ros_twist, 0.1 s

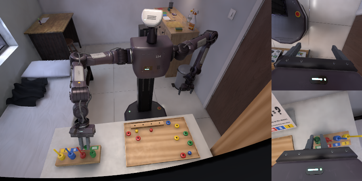R 632 -455 962, 49 -6 -87, -12 -99 0, 22. L 53 380 644, 0 0 -100, 0 100 0, 110. Base. Camera 976 -221 1697, -70 8 -71, 12 99 -1

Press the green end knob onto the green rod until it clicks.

right_twist: {linear: {x: -0.004, y: 0.001, z: -0.009}, angular: {x: 0.00, y: 0.00, z: 0.00}}
right_gripper: {position: 0.001}
left_twist: {linear: {x: 0.000, y: 0.000, z: 0.000}, angular: {x: 0.00, y: 0.00, z: 0.00}}
left_gripper: {position: 0.110}
cmd_vel: {linear: {x: 0.000, y: 0.000}, angular: {z: 0.00}}
